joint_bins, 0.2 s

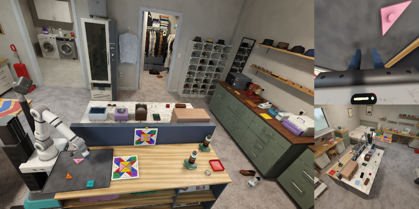R joints 25 9 123 16 46 -75, 452 -139 81, 14 15 -98, -62 78 3, 26. Torso joints 359. Base. Camera 801 -1061 1255, 20 83 -53, 98 -16 13

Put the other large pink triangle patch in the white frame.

138 111 154 134 124 97 61 128 128 128 128
